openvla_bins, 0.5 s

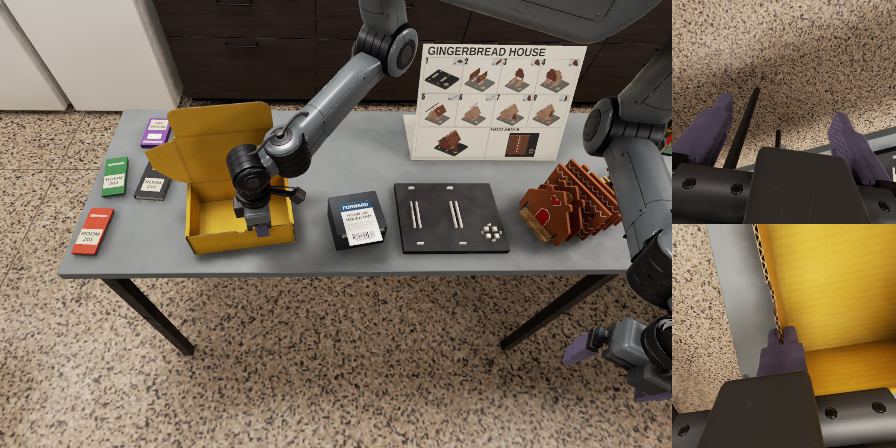R -166 13 881, -3 55 83, -17 -82 54, 2. L 410 225 588, -3 55 83, -86 -44 25, 94. Base. Camera 1678, 3 -55 -83

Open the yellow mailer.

144 113 138 129 96 80 0 128 128 128 128 128 128 255 128 128 128
